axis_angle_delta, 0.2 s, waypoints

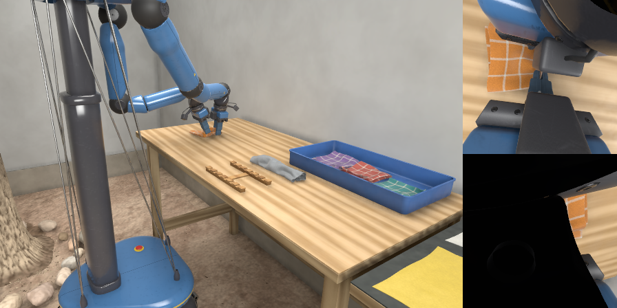R 538 143 16, -2 18 -98, 0 98 18, 11. L 468 129 35, 39 0 -92, 0 -100 -1, 4. Base. Camera -332 -1317 478, 52 79 -32, 84 -54 1

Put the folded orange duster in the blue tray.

right position: 0.0 0.0 -0.2; rotation: -0.53 0.76 -0.36 0.1; gripper: 0.6
left position: 0.0 0.0 0.0; rotation: -0.88 0.04 -0.48 0.1; gripper: 0.0
base: 0.0 0.0 0.0
